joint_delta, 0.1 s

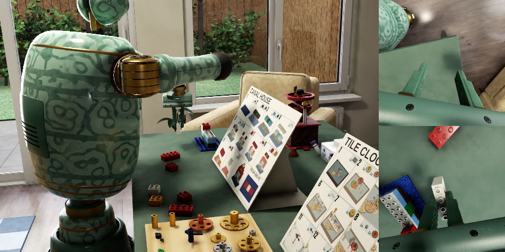R joints 100 -1 -99 85 -120 97 7, 449 71 103, 0 -1 -100, -76 65 0, 14. L joints 84 71 -76 123 120 -111 30, 418 323 131, -1 1 -100, 84 54 0, 48. Torso joints 254. Base. Camera -540 -1223 560, 60 75 -27, 77 -64 -4

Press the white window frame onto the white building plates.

R507510501414519504355486 L501501500500501500500500 B500500500
